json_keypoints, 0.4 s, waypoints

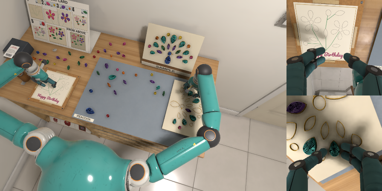R 611 -390 842, -1 1 -100, 52 85 0, 30, tips 0 -25 146, 12 23 147, -12 23 147. L 393 384 912, 1 0 -100, 0 -100 0, 40, tips 0 29 145, 12 -28 147, -12 -28 147. Base. Camera 102 -242 1812, 39 11 -92, 29 -96 1
{"right": {"points": [611.3, -391.1, 961.9, 597.6, -411.7, 841.9, 623.7, -368.9, 842.0], "thumb": [0.0, -24.6, 146.1], "index": [11.5, 22.7, 146.8], "middle": [-11.5, 22.6, 146.9]}, "left": {"points": [392.1, 384.0, 1031.7, 393.3, 354.2, 911.7, 393.3, 414.2, 911.8], "thumb": [0.0, 29.3, 145.4], "index": [11.5, -27.8, 146.8], "middle": [-11.5, -27.8, 146.8]}, "base": [0.0, 0.0, 0.000]}

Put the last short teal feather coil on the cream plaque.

{"right": {"points": [611.5, -389.1, 978.0, 597.7, -409.8, 858.0, 624.0, -366.7, 858.1], "thumb": [0.0, -24.7, 146.1], "index": [11.5, 22.9, 146.8], "middle": [-11.5, 23.2, 147.0]}, "left": {"points": [392.4, 384.0, 1031.6, 393.5, 354.2, 911.6, 393.5, 414.2, 911.7], "thumb": [0.0, 29.6, 145.7], "index": [11.5, -27.8, 146.9], "middle": [-11.5, -27.8, 146.9]}, "base": [-0.1, 0.0, 0.000]}
